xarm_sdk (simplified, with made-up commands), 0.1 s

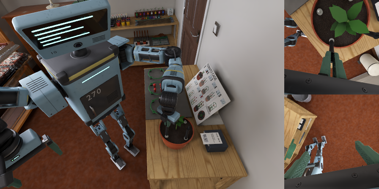R 383 -376 543, 0 0 -100, 0 -100 0, 110. L 474 136 258, 0 0 -100, 100 0 0, 7. Base. Camera 730 -242 973, -53 45 -72, 71 70 -9
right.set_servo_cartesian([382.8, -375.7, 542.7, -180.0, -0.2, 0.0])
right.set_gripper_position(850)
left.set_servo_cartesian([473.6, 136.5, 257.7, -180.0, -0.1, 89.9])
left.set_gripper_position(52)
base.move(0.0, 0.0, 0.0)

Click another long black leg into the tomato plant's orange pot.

right.set_servo_cartesian([383.0, -375.8, 542.6, -180.0, -0.2, 0.0])
left.set_servo_cartesian([473.5, 136.5, 252.6, -179.9, -0.1, 89.9])
left.set_gripper_position(3)
